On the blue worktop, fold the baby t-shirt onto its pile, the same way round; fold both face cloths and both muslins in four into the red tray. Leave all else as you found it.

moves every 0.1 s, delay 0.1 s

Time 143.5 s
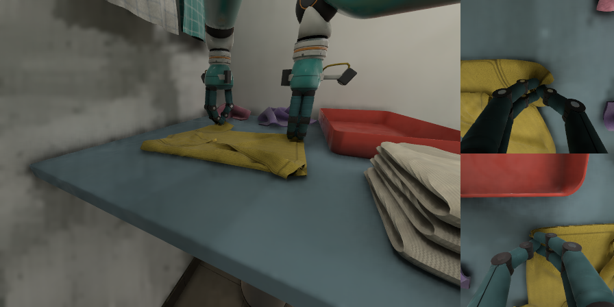C523 R538520334500600500460500408000t500497645i512503646m488503646e581468273 L494519367500600500576500564000t500506646i512495647m488498646e495456293 E517523

R498494495504500498500 L495485484505490497500
R498494494505500498500e508493497 L493486483506489497500
R497495493505500498500 L493488482506489496500
R497495493505500498500 L492490482506489496500e515491478
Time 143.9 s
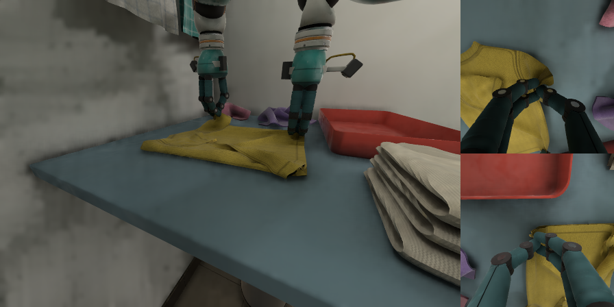C523 R537517332503600508461508409000t500497645i512503646m488503646e586465271 L490512360505599510563490577000t500506646i512495647m488498645e505450281 E517523

R497496492505500498500 L492492481506488496500e514490477
R497496491506500498500 L493492481506487495500e513494478
R497497493505500498500 L494493484505490495500e510497482
R498499495503500498500 L495497488503493497500e507499487
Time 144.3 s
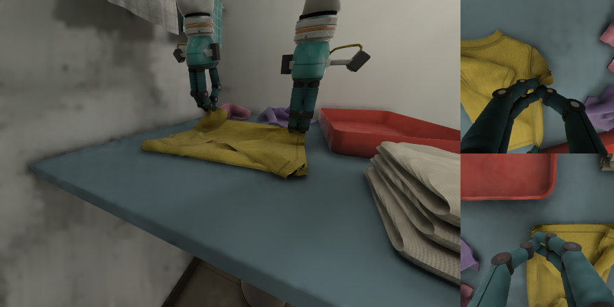C523 R536515329507599515461516410000t500497645i512503646m488503646e588464270 L488508353509598519550479584000t500506646i512495647m488498645e510447273 E517523

R499500498 L498499495501496499500
L500501499
R500500500
hold
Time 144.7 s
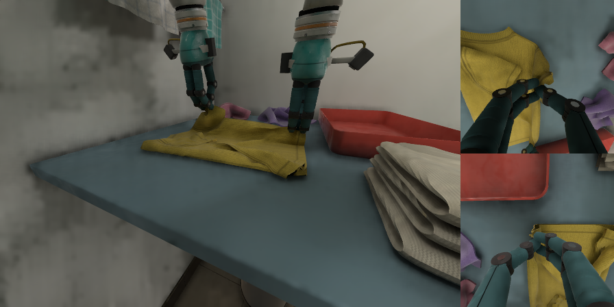C523 R536515328508598518461520410000t500497645i512503646m488503646e589464270 L486508350510597522543475587000t500506646i512495647m488498646e511447270 E517523

hold
hold
R499501498503500499500 L498500496501498499500
R498501496506500498500 L496500492501496498500
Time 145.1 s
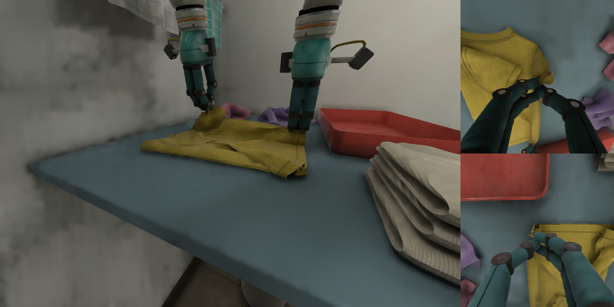C523 R535515328509598519461521410000t500497645i512503646m488503646e589464270 L486508350511597523542475587000t500506646i512495647m488498646e512447269 E517523

R497500493509500496500 L495501487502494497500
R496500492511500495500 L494501484503492496500e505495487
R496501491511499495500 L493502484503491495500e503486487
R496501491511500495500 L493502484502491496500e502483487
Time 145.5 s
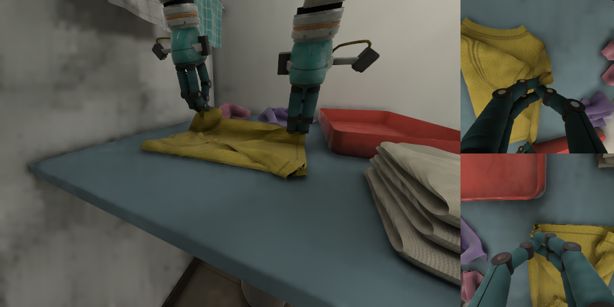C523 R534515325515594532463535414000t500497645i512502646m488503646e590464269 L484508345513595527532470590000t500506646i512495647m488498645e513446266 E517523

R497502492512500495500 L494503484502491496500e501485488
R497501493512500495500 L494502484502491496500e501486488
R497502492512500494500 L494504484502492496500e501487489
R496504492512500494500t500523484i500483490m500481489 L494508484502494497500e500491491
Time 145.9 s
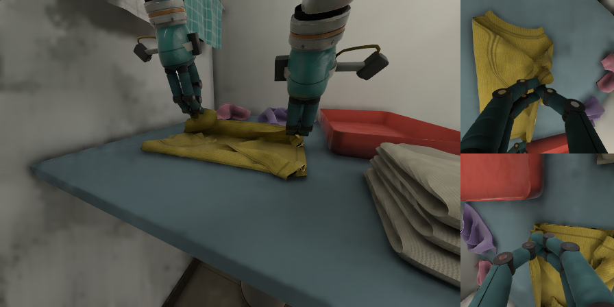C523 R533516322522585548466553422000t500505641i512497643m488495642e591463269 L481509338515594532518466592000t500506645i512495647m488498645e514439260 E517523

R496502493512500495500t500518486 L494507486502495497500e500493493
R497505492511500495500 L494511485502495496500e500495495
R497504493512500495500t500489505i500508504m500510505 L494512486503495496500e500494495
R497505493511500495500t500488505 L494513486502495497500e500498497
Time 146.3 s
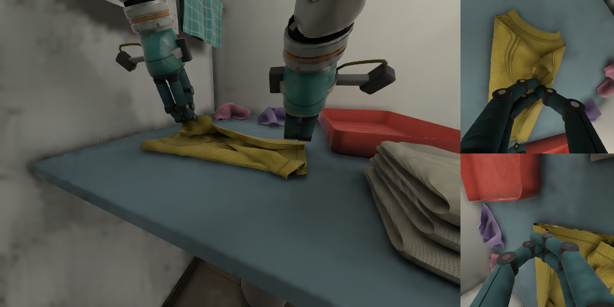C523 R532516320529573562472569433000t500506640i512496643m488495642e589465270 L478513332517591537508461592000t500506645i512495647m488498645e514436257 E517523

R498505494509500495500i500507503 L495512489501496498500e500500499
R499503497507500497500m500507502 L497508493501497498500
R499503498i500507502m500508502 L499506496
R500500499501500499500t500490503
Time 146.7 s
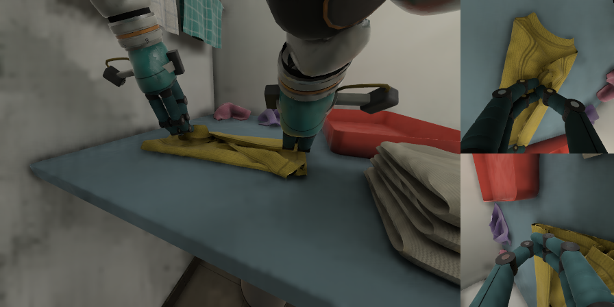C523 R531518318533562571476578442000t500504642i512498644m488497644e586468271 L476517327518590540502459591000t500506645i512495647m488498645e514436256 E517523

L500500500
R500500500500500500500i500507503m500509504
Rt500492503i500507503m500509504
Rt500492503
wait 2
Rt500492502
hold
Ri500508504
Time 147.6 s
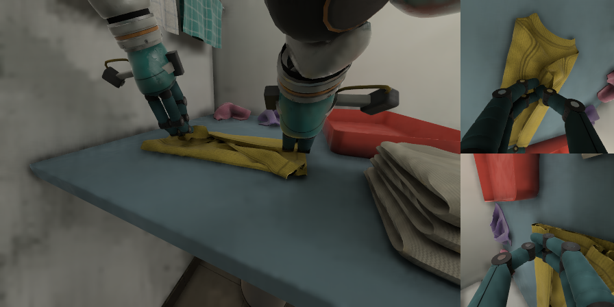C523 R531518318533562571476578443000t500502640i512497643m488495642e585468271 L476517327518590539502460591000t500506645i512495647m488498645e514436256 E517523

Rt500492503m500510505
Ri500509504m500511505
R501499502497500501500t500491502i500510504
R501498503494500503500 L499501499499499500500
R502496505490500504500m500512506 L499502498498499500500
R502496506488500505500t500491503m500512506 L499502497498499500500
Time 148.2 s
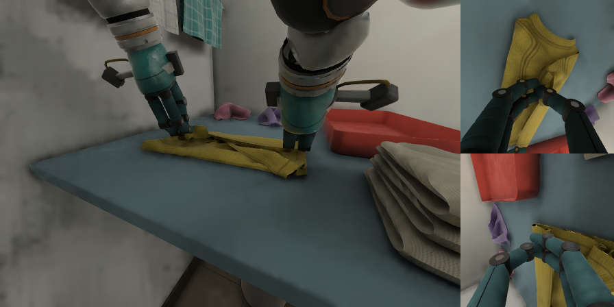C523 R531517318532566568475575439000t500501639i512497643m488495641e587467271 L476517327518590539502460592000t500506645i512495647m488498645e514436256 E517523

R503496507487500506500t500491503 L499502497498499501500
R503497507486500506500i500511505 L499502497498499501500
R503498507486500506500 L499501497498500500500
R502499507486500506500t500490502 L499501497498500500500
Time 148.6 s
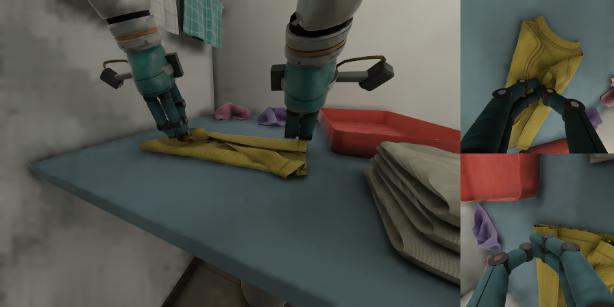C523 R532516321526580554469560426000t500500639i512496642m488494641e590464269 L475518326517592537501463593000t500506645i512495647m488498645e514436256 E517523

R503499507486500506500 L499501498498499501500
R503499507487500507500 L500502498498499501500
R503500507487500506500t500491503 L500501497498499500500
R503501507486500506500m500514507 L499501497498499500500
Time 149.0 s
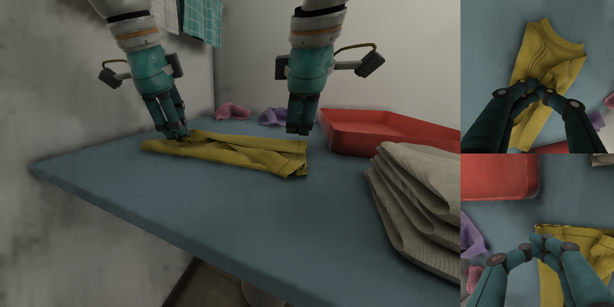C523 R533516323515593533463537415000t500499638i512495642m488493640e591464269 L475519325516593534500466594000t500506645i512495647m488498645e514436256 E517523

R503501508486500506500 L499501498498499500500
R503503507487500506500 L499501499498499500500
R503503505490500505500i500512506 L500501499
R502502504493500503500t500492503 L500501499499499500500
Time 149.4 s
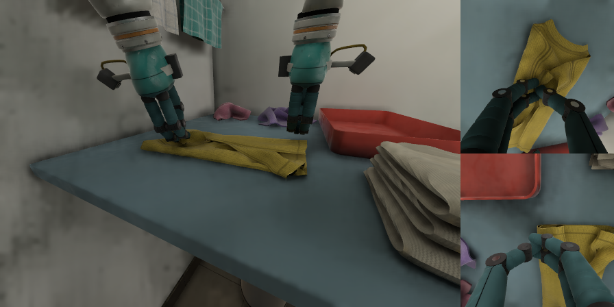C523 R534517326507598516461517409000t500499638i512495642m488493640e589465270 L475519324515594531499468595000t500506645i512495647m488498645e514435256 E517523

R501501502496500501500
hold
hold
hold
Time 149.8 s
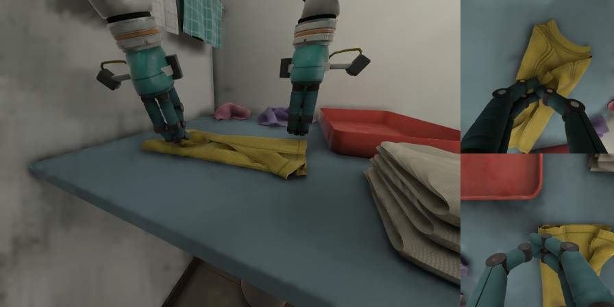C523 R535517326504600509461510408000t500499638i512495642m488493640e588465270 L475520324515594531499469595000t500506645i512495647m488498645e514435256 E517523

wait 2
R501505502498500501500 L499500498499500501500t500474483i500522487m500516490
R501510503496500502500t500493504 L499500496497500502500t500489492i500508494m500503496
R501510502495500502500 L499500495496500502500t500507498i500492498m500488500
R501507501496500502500 L500499494496500502500t500515500i500486499m500483501
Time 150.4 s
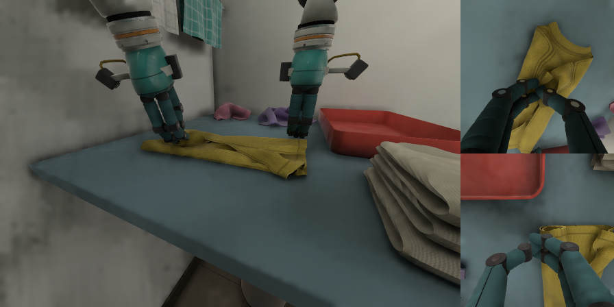C523 R535520327502600505461506408000t500499639i512495642m488493640e587467271 L474520322513595528499472596000t500506645i512494647m488497645e514435256 E517523

R500505501497500501500t500501501i500505503m500506505 L499499493496500502500t500517501i500485500m500482502
R500504500498500501500t500511495i500496498m500498500 L499499493495500502500t500512502i500489501m500489502
R500503500t500520488i500488493m500490495 L499499493495500502500t500504501i500496501m500496501
R500502501499501500500t500521487i500487492m500489493 L499499493495500502500t500500501
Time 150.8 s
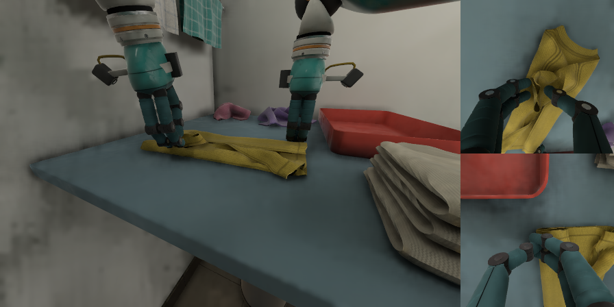C523 R535522327500600501461501408000t500502639i512495642m488493641e586469271 L474519319510597522500478598024t500521645i512480646m488480646e514435255 E517523

R500501500499500500500t500520488m500489493 L499499492495500502500i500501500m500501500
L499499493495500502500t500499500i500501500
Ri500487493m500488493 L499499493495500502500
Rt500517488 L499499494495500502500
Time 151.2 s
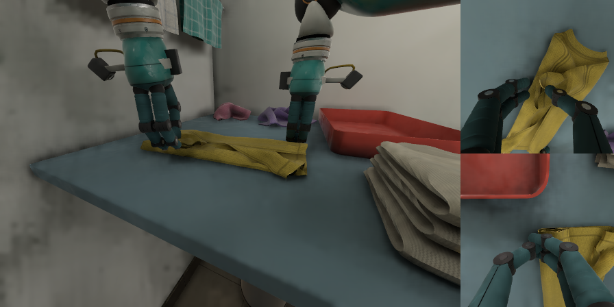C523 R535523327500600500461500408000t500506640i512495642m488493642e585469271 L473519316508598516500484599023t500521646i512480647m488481647e514434254 E517523

Rt500517489m500487492 L499500496497500502500
Ri500485491m500486492 L500500499
Rt500517489
Rt500518489i500484491m500485491 L500500500
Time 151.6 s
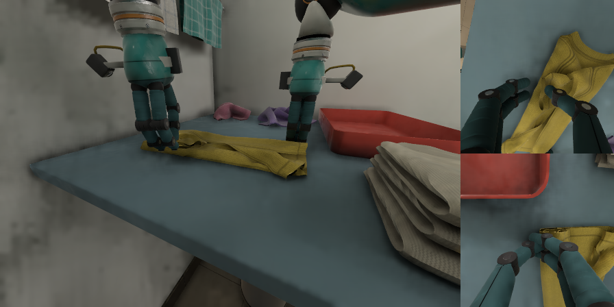C523 R535523327500600500461500408000t500507640i512496643m488494643e585469271 L473519314505599511501489599023t500521646i512481647m488481647e514435254 E517523

Rt500518488
hold
Ri500483490m500484490
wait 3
Rt500518486
hold
R500500500500501500500t500517488
R500494500500503500500t500509494i500492494m500493495 L499494499499500500500
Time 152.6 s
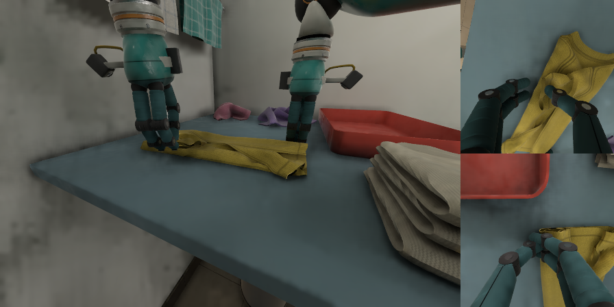C523 R535523327500600500460500408000t500508641i512495644m488494643e585469271 L473519314505599511501489599023t500521646i512481647m488481647e514435254 E517523

R500486499500505500500t500492500i500511500m500512501 L498487498498500501500e497490498
R499480498500508500500t500472504i500523502m500526503 L496481499497501501500
R499480497500512500500t500470505 L495479500497502501500
R498484496500514500500t500476506i500521504m500524504e502489500 L495481501497504502500
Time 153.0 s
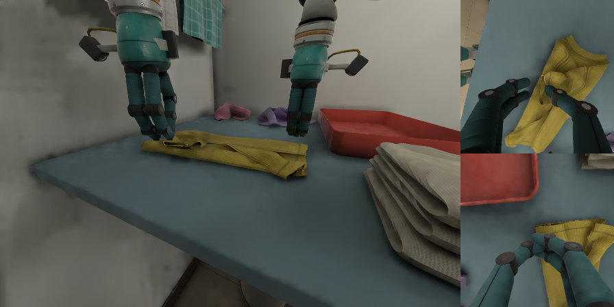C523 R535517326500600500452500412000t500504638i512500641m488499641e585466271 L472513314504600508502492600023t500521646i512481647m488481647e513431253 E517523

R498487495500515500500t500475508i500521505 L496482501498506502500
R498489495500516500500t500490501m500509501 L496484501499507501500
R498490495500516500500 L496485502499507500500
R497492494500515500500 L496487502498506501500
